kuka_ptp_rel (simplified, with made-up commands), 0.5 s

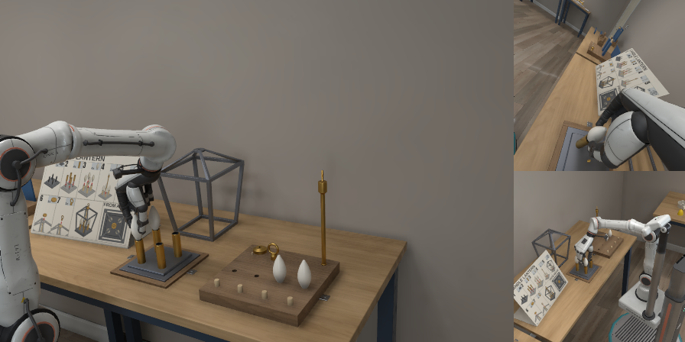R joints -9 -1 106 14 83 -112, 484 203 108, -1 -1 -100, 8 100 -1, 19, tips 21 38 176, 22 93 178, 10 64 98, -14 59 88, -31 58 80. Torso joints 377. Base. Camera -231 -965 680, 69 65 -31, 67 -74 -6

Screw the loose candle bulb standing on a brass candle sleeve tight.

GRIP(4.8)
SET_thumb({thumb_x -20.6, thumb_y 13.1, thumb_z -0.5})
SET_index({index_x 19.9, index_y -12.5, index_z -0.3})
